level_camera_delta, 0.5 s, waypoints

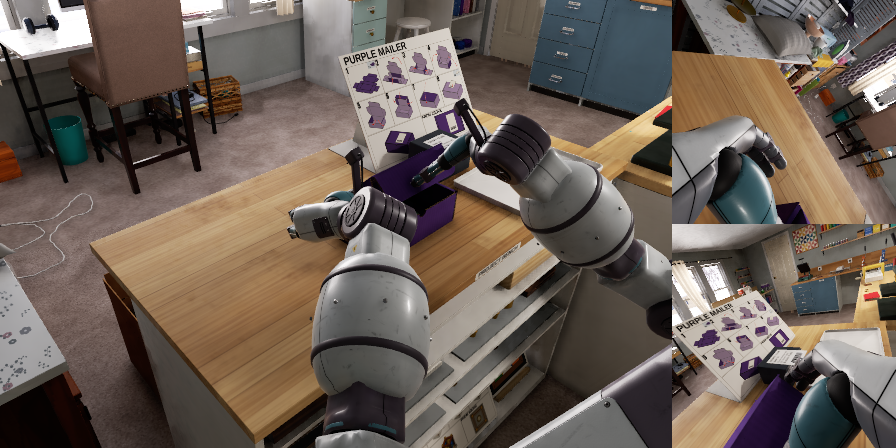R 201 492 921, -57 68 45, 61 -2 80, 119, tips 22 -13 151, 30 129 154, 6 130 155. L -12 526 828, 18 33 93, 90 -44 -1, 81, tips 21 -7 153, 30 -109 155, 6 -109 155. Base. Camera 652, 0 57 82, 100 0 0

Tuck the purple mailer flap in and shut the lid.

R500500501500500500500t499501500i500500501m500500500 L484508523495533474518t500509500i500491500m500491500 B500500500
